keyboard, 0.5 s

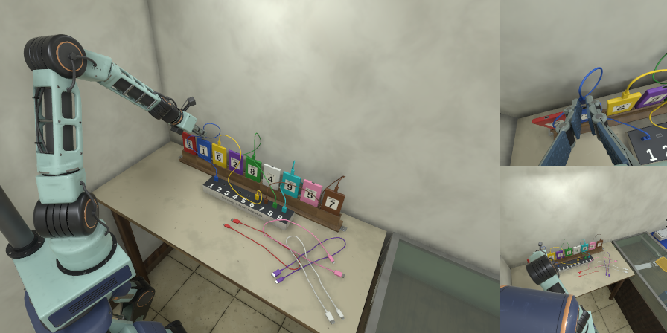R -187 661 1051, 37 72 59, 85 0 -53, 11. Base. Camera 865, 2 62 78, 100 -3 0

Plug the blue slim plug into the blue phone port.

> a3 f6 s1 x11
